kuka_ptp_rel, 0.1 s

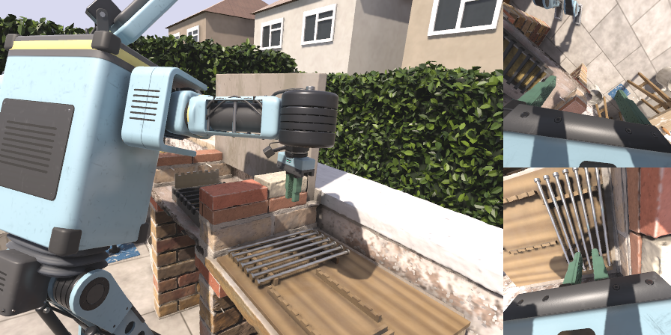R joints 93 106 -81 129 90 -82 58, 275 -485 202, 0 1 -100, 56 83 0, 19. L joints 129 67 -78 124 115 -110 63, 342 308 400, 0 0 -100, 0 100 0, 110. Torso joints 463. Base. Camera -538 -707 506, 89 39 -26, 41 -91 5

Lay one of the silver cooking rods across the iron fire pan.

R: PTP_REL {A1 -1.03, A2 2.67, A3 -2.70, A4 -1.10, A5 -0.90, A6 3.53, A7 -3.69}
L: PTP_REL {A1 0.16, A2 0.00, A3 0.10, A4 -0.03, A5 0.10, A6 -0.10, A7 0.02}
